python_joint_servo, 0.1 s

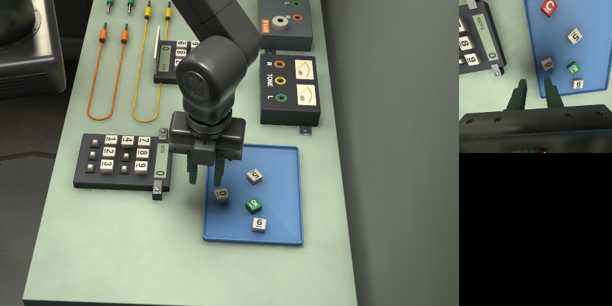R joints 48 51 83 0 46 62, 363 -440 77, 0 0 -100, 94 -35 0, 29. Torso joints 498. Camera 167 -1155 954, 21 64 -74, 97 -26 5
arm.servo_j([0.844, 0.894, 1.442, 0.002, 0.807, 1.086])
arm.gripper.move(0.029)
torso.move(0.498)

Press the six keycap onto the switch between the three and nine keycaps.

arm.servo_j([0.835, 0.975, 1.276, 0.005, 0.885, 1.115])
